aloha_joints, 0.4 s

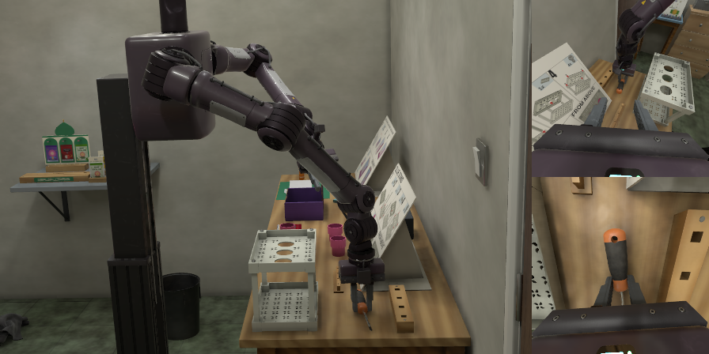R joints 68 12 -130 47 -42 10 -140, 523 -176 19, 0 0 -100, 99 13 0, 26. L joints 83 65 -123 115 -6 8 -120, 441 95 273, 28 -77 -58, -94 -34 0, 48. Torso joints 933. Base. Camera 460 -1912 787, -9 97 -23, 100 8 -5
[1.446, 1.140, -2.145, 2.008, -0.102, 0.147, -2.095, 0.44, 1.179, 0.202, -2.271, 0.812, -0.730, 0.178, -2.436, 0.23, 0.933, 0.000, 0.000, 0.000]

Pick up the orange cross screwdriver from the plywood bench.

[1.449, 1.143, -2.145, 2.013, -0.105, 0.144, -2.096, 0.44, 1.256, 0.266, -2.251, 0.961, -0.760, 0.131, -2.408, 0.00, 0.933, 0.000, 0.000, 0.001]
